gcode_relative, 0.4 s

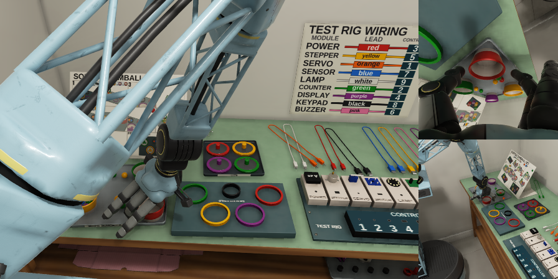R 579 -27 54, 24 37 -90, -80 59 3, 102, tips 0 -64 176, 30 117 163, 0 62 178, -30 117 163. Camera -47 -240 679, 84 7 -54, 9 -100 1

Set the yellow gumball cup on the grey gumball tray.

G91 G1 X1.7 Y66.0 Z20.9 A0.0 B0.0 C0.0 S94.0
M100 (thumb) 0.0 6.5 0.1
M100 (index) 0.0 5.4 -5.4
M100 (middle) 0.0 -5.8 0.0
M100 (ring) 0.0 5.4 -5.4
